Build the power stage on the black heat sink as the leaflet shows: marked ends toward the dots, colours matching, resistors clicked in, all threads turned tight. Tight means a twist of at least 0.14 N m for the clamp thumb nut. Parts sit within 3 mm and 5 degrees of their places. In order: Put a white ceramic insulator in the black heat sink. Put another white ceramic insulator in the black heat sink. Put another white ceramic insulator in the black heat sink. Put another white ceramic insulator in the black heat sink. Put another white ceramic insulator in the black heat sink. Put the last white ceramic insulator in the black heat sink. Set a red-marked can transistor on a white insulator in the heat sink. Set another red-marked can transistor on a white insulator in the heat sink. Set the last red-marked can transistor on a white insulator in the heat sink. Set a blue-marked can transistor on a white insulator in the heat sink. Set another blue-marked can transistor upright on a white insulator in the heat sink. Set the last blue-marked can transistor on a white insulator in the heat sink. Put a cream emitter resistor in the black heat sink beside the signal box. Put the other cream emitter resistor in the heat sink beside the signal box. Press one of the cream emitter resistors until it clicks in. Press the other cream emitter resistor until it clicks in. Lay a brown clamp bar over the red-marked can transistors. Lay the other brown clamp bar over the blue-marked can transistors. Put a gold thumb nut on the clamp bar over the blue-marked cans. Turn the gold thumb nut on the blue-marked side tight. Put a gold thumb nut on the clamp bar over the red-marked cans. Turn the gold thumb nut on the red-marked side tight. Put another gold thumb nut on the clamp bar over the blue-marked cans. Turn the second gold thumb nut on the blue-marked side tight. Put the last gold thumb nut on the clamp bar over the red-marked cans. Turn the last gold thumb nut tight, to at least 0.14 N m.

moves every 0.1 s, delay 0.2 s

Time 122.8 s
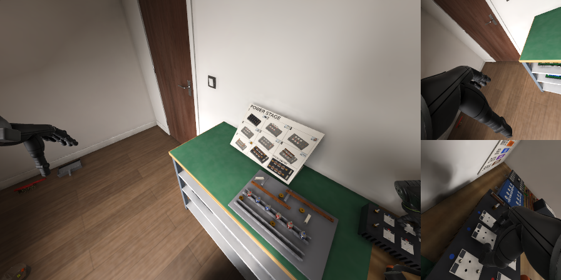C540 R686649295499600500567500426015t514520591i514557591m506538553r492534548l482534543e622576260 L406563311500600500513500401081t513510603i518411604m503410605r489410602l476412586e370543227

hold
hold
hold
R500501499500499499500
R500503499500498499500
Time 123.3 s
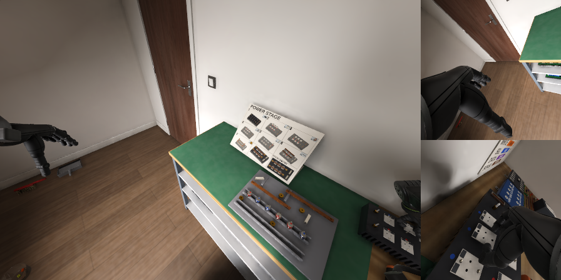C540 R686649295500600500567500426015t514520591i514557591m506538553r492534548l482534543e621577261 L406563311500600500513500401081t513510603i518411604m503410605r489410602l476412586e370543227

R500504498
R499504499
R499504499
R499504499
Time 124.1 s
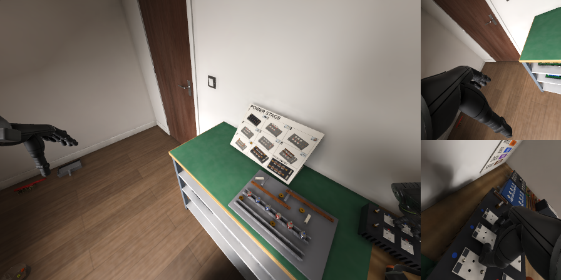C540 R686652295500600500569500427015t514520591i514557591m506538553r492534548l482534543e621579261 L406563311500600500513500401081t513510603i518411604m503410605r489410602l476412586e370543227

hold
hold
Rt500503499i501496499r500501500
Rt500499500i500499500r500500499
Ri500501500r500499500
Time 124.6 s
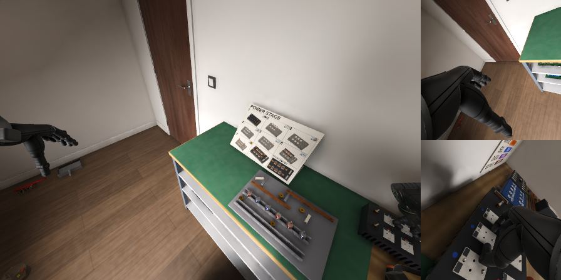C540 R686652295500600500569500427015t514520591i514557592m506538553r492535548l482534543e621579261 L406563311500600500513500401081t513510603i518411604m503410605r489410602l476412586e370543227

Rt500498500i500502500r500499500
Rt500497500i500504500r500500501
Ri499504500m500499503r500500502l500500502
hold
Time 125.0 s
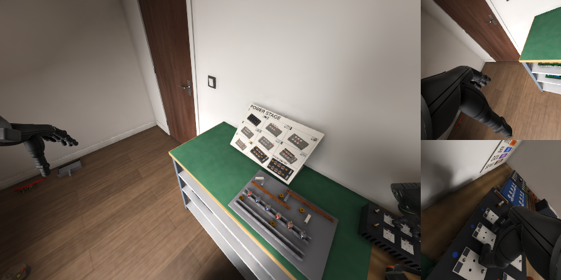C540 R686652295500600500569500427018t514518591i514559592m506538553r492534548l482534543e621579261 L406563311500600500513500401081t513510603i518411604m503410605r489410602l476412586e370543227

Rt500499500
Ri500501500r500500501
hold
R500497499
R500492499
R500484499m500500502r500500502l500500501
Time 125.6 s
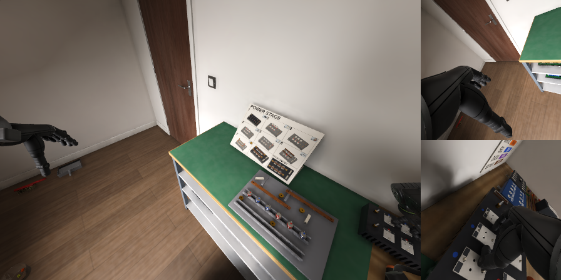C540 R686652295500600500569500427021t514516591i514562591m506537555r492534550l482534545e621579261 L406563311500600500513500401081t513510603i518411604m503410605r489410602l476412586e370543227

R500475498m500500504
R500469498m500500505l500500501
R499467498m500500504r500500502l500500501
R498472499m500500503l500500501
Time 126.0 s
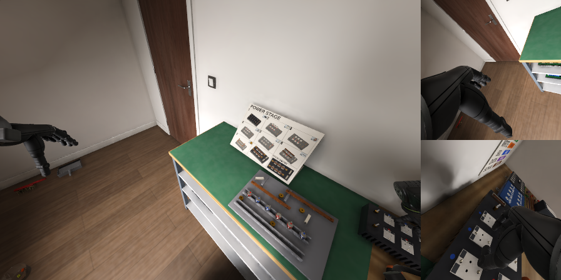C541 R686647294501600500569500427021t514516591i514562592m506537558r492534552l482533546e623573258 L406563311500600500513500401081t513510603i518411604m503410605r489410602l476412586e370543227

R498482499l500500501
Rr500500502l500500501
Rl500500501
R500499499l500500501
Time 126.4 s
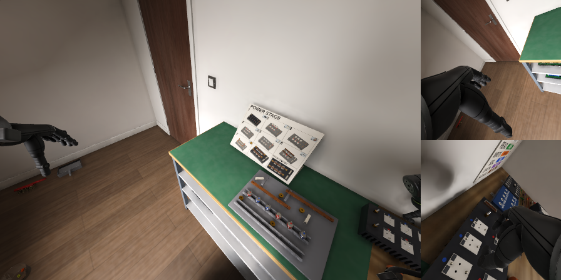C540 R686638295501600500569500427021t514516591i514562592m505536562r492534553l482533547e625566257 L406563311500600500513500401081t513510603i518411604m503410605r489410602l476412586e370543227

Rr500500501l501499503
hold
hold
Rt500498503i499503504
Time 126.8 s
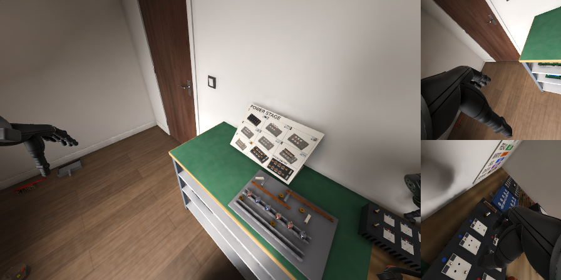C540 R686638295500600500569500427021t514516591i514562592m505537562r492534555l482533549e625566257 L406563311500600500513500401081t513510603i518411604m503410605r489410602l476412586e370543227

Rt500492510i498511511
Rt502481513i499520512
Rt500477509i500522507
Ri501514502
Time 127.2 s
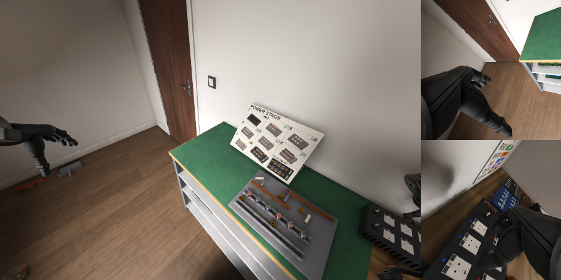C540 R686638295500600500569500427035t514508600i512574602m505537562r492534555l482532550e625566257 L406563311500600500513500401081t513510603i518411604m503410605r489410602l476412586e370543227

Rt498491500i501506500
Rt498496499
hold
B499499499
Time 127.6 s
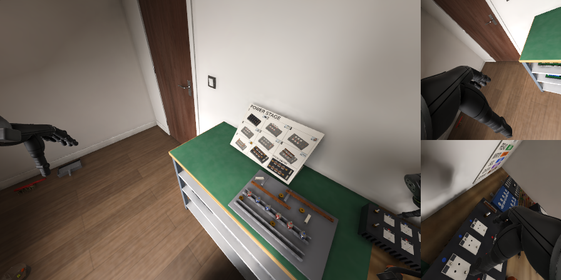C540 R686638295500600500569500427060t513491604i513589604m505537562r492534555l482532550e625566257 L406563311500600500513500401081t513510603i518411604m503410605r489410602l476412586e370543227

Rt500499500 B494494491
B483485478
B472476463
B463469452
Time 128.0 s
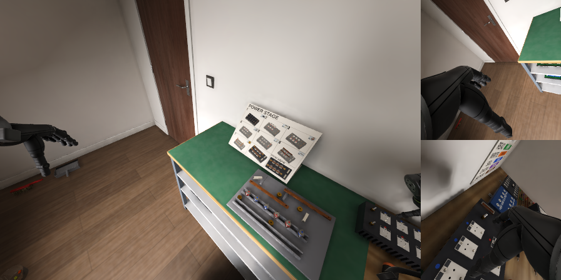C541 R687637294501600500569499427061t512489603i513589604m505537562r492534555l482532550e628566255 L406564311501600499513499401081t513510603i518411604m503410605r489410602l476412586e373543225

B458465446
B458465445
B462469450
B470475461
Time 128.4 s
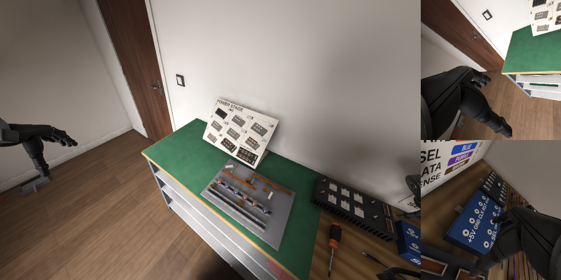C540 R686639294500600500569500427061t513489603i513589604m505537562r492534555l482532550e624566257 L406562311500600500513500401081t513510603i518411604m503410605r489410602l476412586e369544227

B482484476
B493494490
hold
hold
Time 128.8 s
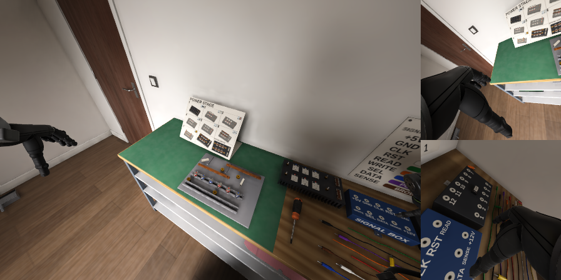C540 R685639295500600501569500427061t513489603i513589604m505537562r492534555l482532550e623566258 L405563311500600500513500401081t513510603i518411604m503410605r489410602l476412586e368544228

hold
hold
hold
hold
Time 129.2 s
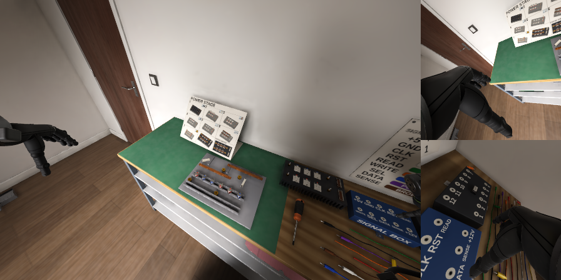C541 R687638294500600500569500427061t513489603i513589604m505537562r492534555l482532550e626566256 L406563311500600499513499401081t513510603i518411604m503410605r489410602l476412586e371543227

hold
hold
hold
hold
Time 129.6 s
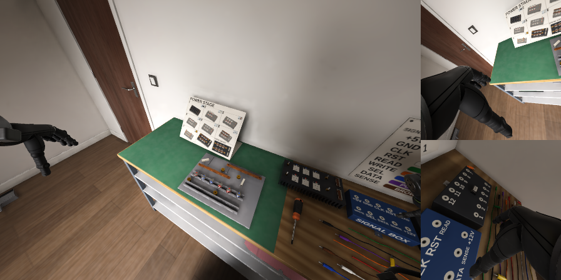C540 R686638295500600500569500427061t513489603i513589604m505537562r492534555l482532550e625566257 L406563311500600500513500401081t513510603i518411604m503410605r489410602l476412586e370543227

hold
hold
R491499506500496500500t500503501i500497501
R482499514500492500500t500509501i500492501
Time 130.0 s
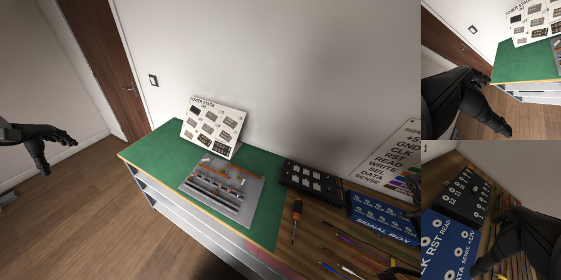C540 R686638295500600500569500427061t513489603i513589604m505537562r492534555l482532550e625566257 L406563311500600500513500401081t513510603i518411604m503410605r489410602l476412586e370543227

R470499523500486500500t500512501i500489501
R461499530500482500500t500511500i500488500
R454499534500479500500t500511500i500488500
R451499537500477501500t500512500i500488500
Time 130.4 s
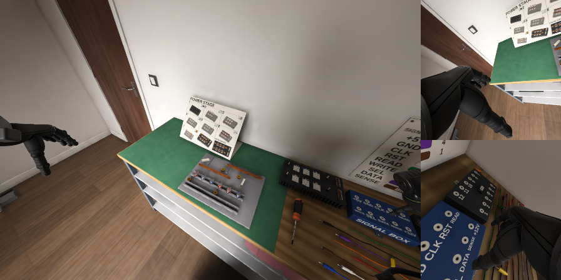C540 R678638301501600500578499437044t513501605i513577605m505537562r492534555l482532550e626562256 L406563311500600500513500401081t513510603i518411604m503410605r489410602l476412586e370543227

R451500537500476501500t500514500i500487500
R452500536501476501500t500504500i500497500
R455499533501476501500t501512498i501489498m500500499r500500499l500501499
R458499530501476501500t499500500i500497500m500500501r499500500l500501500
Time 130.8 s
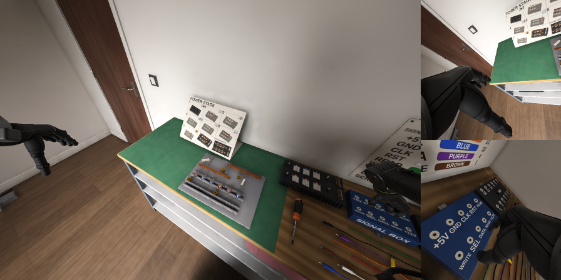C540 R662638314501600499592499460024t513514605i513563605m505537562r492534555l482532550e626562256 L406563311500600500513500401081t513510603i518411604m503410605r489410602l476412586e370543227

R461499525500476500500t500503500
R461499520500476500500t500506499i500494499m499500500
R459500516500476500500t502519496i502482495m500500497r500500498l500500498
R456499514501476501500t500502500i500498500m499500500r501500500l500499500
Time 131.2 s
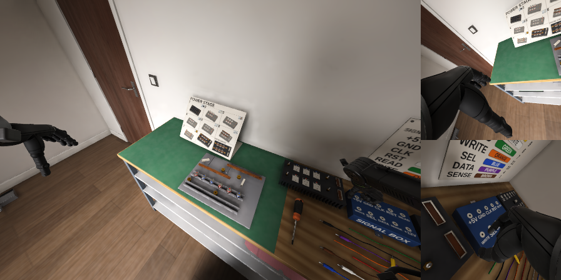C540 R648638323501600499599499488017t513518604i513559605m505536562r491534555l482533550e626564257 L406563311500600500513500401081t513510603i518411604m503410605r489410602l476412586e370543227

R453500513501476501500t499494502i499508502m500500501
R450499512500476501500t499490502r500500501
R449499512500476501500
R448499512500476501500t500498500
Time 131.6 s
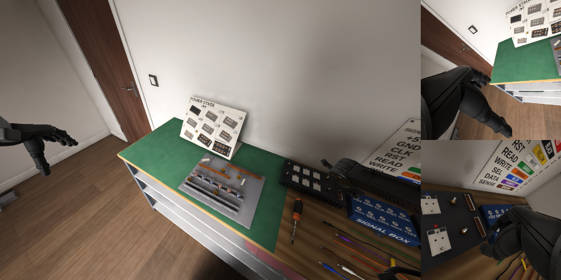C540 R633638328500600500599500516015t513520605i513559605m505536562r492534555l482532550e626564257 L406563311500600500513500401081t513510603i518411604m503410605r489410602l476412586e370543227

R448499512501476500500
R448500512501476500500
R448499512500476500500
R448499512500476501500
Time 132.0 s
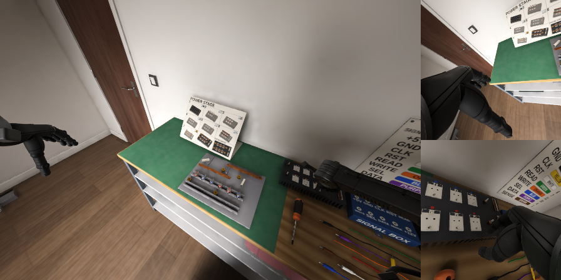C540 R615638333501600500590500543018t512518605i513561606m505536562r492534555l482532550e624569257 L406563311500600500513500401081t513510603i518411604m503410605r489410602l476412586e370543227

R447500512500476501500
R448500512500476501500
R448500511501476500500
R448499511501476500500
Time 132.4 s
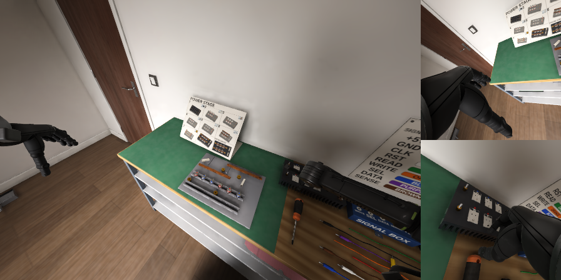C540 R598638337500600499575500566018t512518605i513561606m505536562r492534555l482532550e622578260 L406563311500600500513500401081t513510603i518411604m503410605r489410602l476412586e370543227

R448499511500476500500
R448499512500476501500
R448500512500476501500
R448499512501476501500
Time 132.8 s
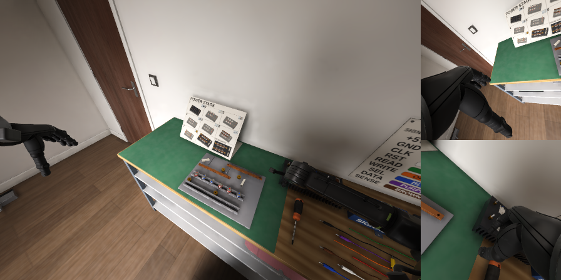C540 R580638341501600499553500585018t512518605i513561606m505536562r492534555l482532550e617586264 L406563311500600500513500401081t513510603i518411604m503410605r489410602l476412586e371543227

R448499511500476501500e482516519
R448499512500476500500e481515521
R448499512500476500500
R448500512501476501500
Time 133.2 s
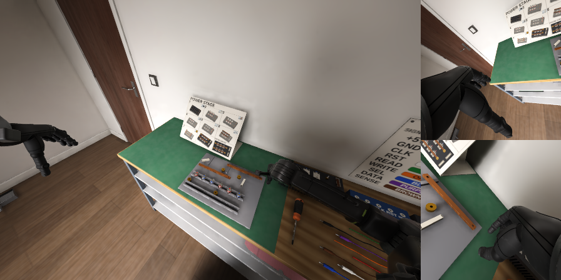C540 R562638346500600499528500596018t512518605i513561606m505536562r492534555l482532550e611592270 L406563311500600500513500401081t513510603i518411604m503410605r489410602l476412586e371543227

R448499511501476501500
R449499511500476501500
R449499511500476500500
R448499512500476500500
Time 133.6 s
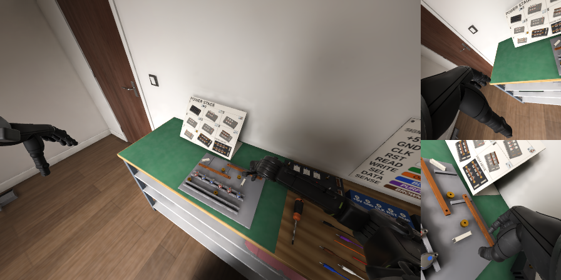C541 R545638350500600500500500600018t512518605i513561606m505536562r492534555l482532550e603597277 L406563311500600500513500401081t513510603i518411604m503410605r489410602l476412586e371543227

R448499512501476500500
R448499512501476501500
R449499512500476501500
R449499511500476501500
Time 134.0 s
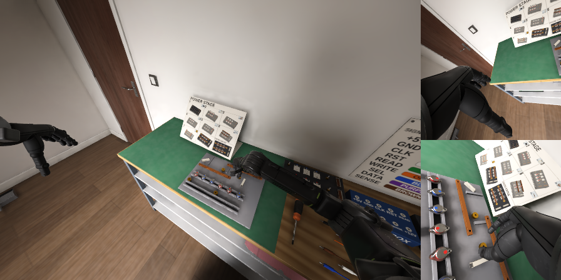C541 R527638354501600500472500596018t512518605i513561606m505536562r492534555l482532550e593600285 L406563311500600500513500401081t513510603i518411604m503410605r489410602l476412586e371543227

R449499511500476501500e467496526
R449498512501476501500
R449498512501476501500
R449499511500476500500
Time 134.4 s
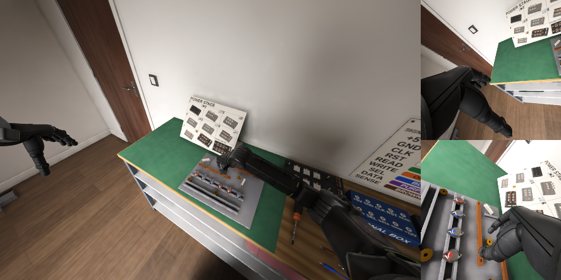C541 R509638359500600500446501584018t512518605i513561606m505536562r492534555l482532550e582599294 L406563311500600500513500401081t513510603i518411604m503410605r489410602l476412586e371543227

R449499511500476500500
R449501511500477501500
R453510510501479501500
R460520509501482501500
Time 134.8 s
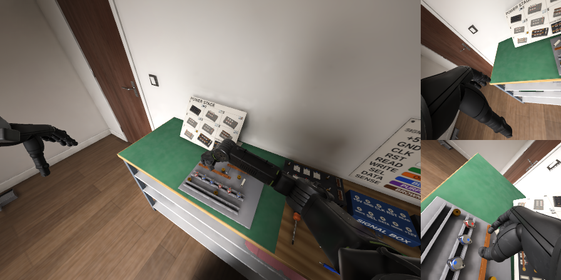C541 R492639363501600499425501566018t512518605i513561606m505536562r492534555l482532550e568597302 L406563311500600500513500401081t513510603i518411604m503410605r489410602l476412586e371543227

R474524506501487500500
R487524502
R496518500
R500513499
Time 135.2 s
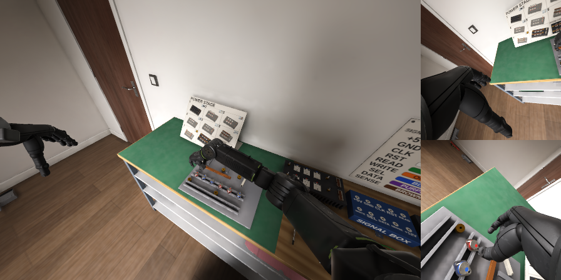C541 R481646366501600500414501552018t512518605i513561606m505536562r492534555l482532550e556596304 L406563311500600500513500401081t513510603i518411604m503410605r489410602l476412586e371543226

R501507499500500501500
R501503499
hold
hold
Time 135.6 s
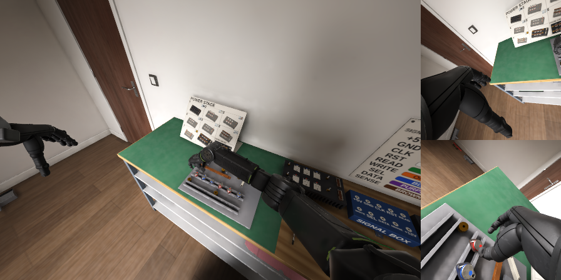C541 R480649366500600500414500551018t512518605i513561606m505536562r492534555l482532550e554597303 L406563311500600500513500401081t513510603i518411604m503410605r489410602l476412586e371543227

hold
hold
hold
R503499499
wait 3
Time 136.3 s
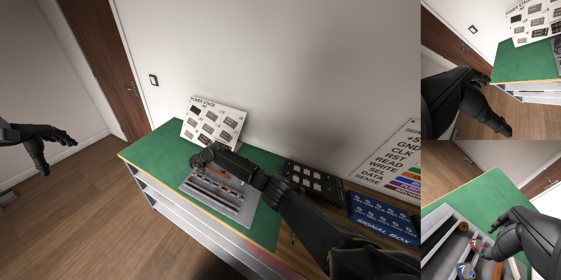C541 R481649366500600500414500551018t512518605i513561606m505536562r492534555l482532550e554597303 L406563311500600500513500401081t513510603i518411604m503410605r489410602l476412586e371543226

hold
R502505498500499500500
R503510497
R503514497
R502514498
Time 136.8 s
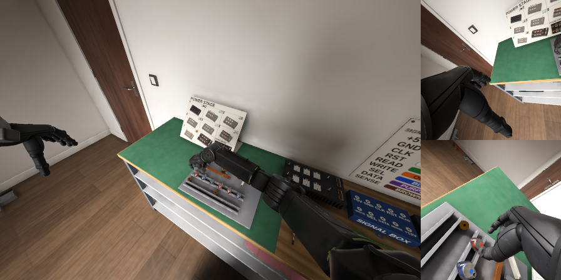C541 R481651366500600500414500551018t512518605i513561606m505536562r492534555l482532550e554598303 L406563311500600500513500401081t513510603i518411604m503410605r489410602l476412586e371543227

R501512499
R501509499
hold
hold
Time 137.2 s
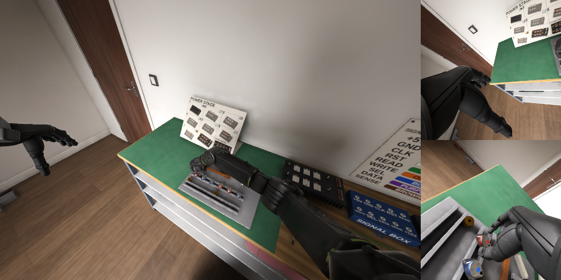C541 R481655365500600500414500551018t512518605i513561606m505536562r492534555l482532550e553599302 L406563311500600500513500401081t513510603i518411604m503410605r489410602l476412586e371543226

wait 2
Rt500506500i500494500
hold
Rt500506500i500494500
Rt500505500i500494500
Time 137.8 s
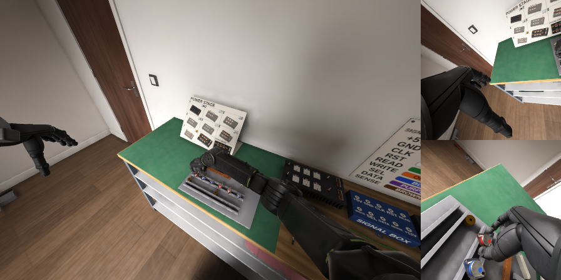C541 R481656365500600500414500551015t513520605i513558606m505536562r492534555l482532550e553599302 L406563311500600500513500401081t513510603i518411604m503410605r489410602l476412586e371543227

Rt500504500i500494500
Rt500500499i501493500
Rt501504499i501495498
Rt501509497i502491496m500500498r500500499l500501499
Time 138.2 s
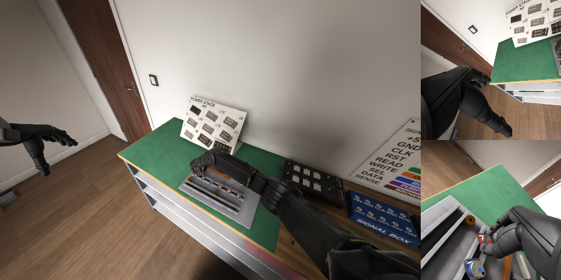C541 R481656365500600500414500551008t513524605i513553606m505536562r492534555l482532550e553599302 L406563311500600500513500401081t513510603i518411604m503410605r489410602l476412586e371543227

Rt501515496i501489495m500500497r500500497l501500498
Ri501489496
Rm500500497l501500498
Rr500500498l501500498
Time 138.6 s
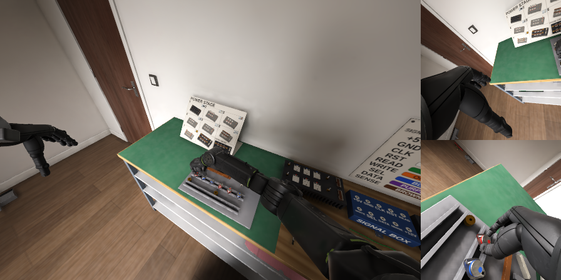C541 R482656365500600500414500551007t513525604i513551605m505537560r492534553l482533549e553599302 L406563311500600500513500401081t513510603i518411604m503410605r489410602l476412586e371543226

Rm500500497r500500498
Rt501509498i501492498r500500498l500500498
Rt501506499i501495499m500500497r500500498l500500498
Rr500501498l500501499
Rm500500499r500501499
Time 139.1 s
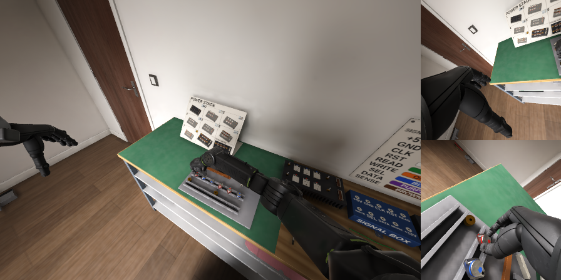C541 R481656365500600500414500551007t513525604i513552605m505537556r492533550l482533545e553599302 L406563311500600500513500401081t513510603i518411604m503410605r489410602l476412586e371543227

R502495499l500501500
R501489499
R501480499
R502471499
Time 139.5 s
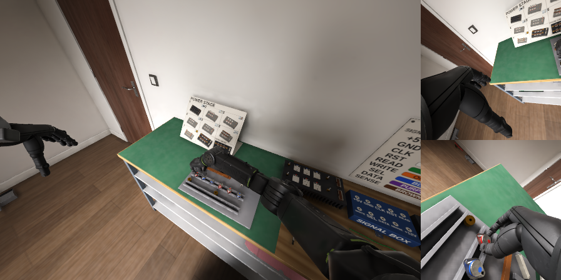C541 R482654365500600500414500551007t513525605i513552606m505537555r492534549l482534545e553599302 L406563311500600500513500401081t513510603i518411604m503410605r489410602l476412586e371543226

R508461498
R516454497500499500500e524485508
R533460496m500500501
R550472494t501508498i501492498r500501500
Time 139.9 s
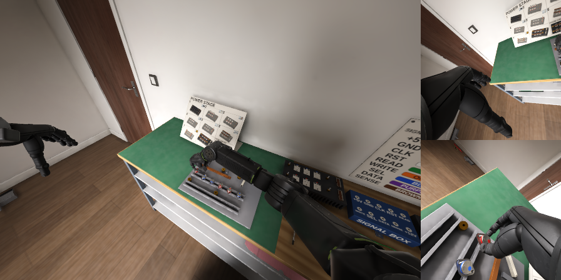C541 R484643365500600500414500551007t513525605i513552606m505537555r492534549l482534545e559596304 L406563311500600500513500401081t513510603i518411604m503410605r489410602l476412586e371543226

R562485494t501509497i501491497m500500499r500501499l500501499
R567493493t501510497i501490497m500501498
R569498493t501511496i502489496r499501498
R569499492t501512496i502488496m500501498l500500499
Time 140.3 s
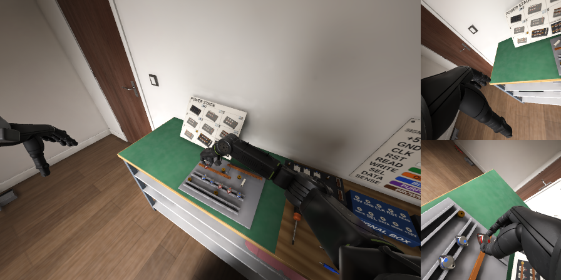C541 R501636364500600500413500550007t513525604i513552605m505537555r492535549l482535544e575594301 L406563311500600500513500401081t513510603i518411604m503410605r489410602l476412586e371543226

R569500492
R569500493500499500500l500500499
R569500493
R569500493
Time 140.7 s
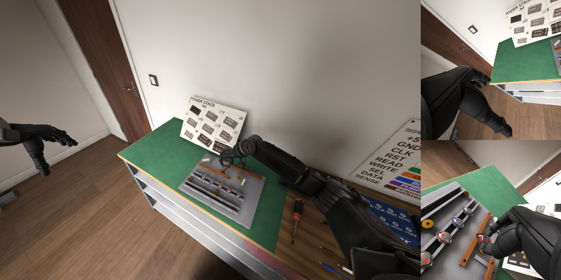C541 R524636361500600500413500550007t513525604i513552605m505538553r491536547l482535543e591592293 L406563311500600500513500401081t513510603i518411604m503410605r489410602l476412586e371543226

R568499493e535484477
R568499493t501508498i501492498
R568499493t500505499i500495499m500500501
R568499493i501495499m500499502r500500501l501500501
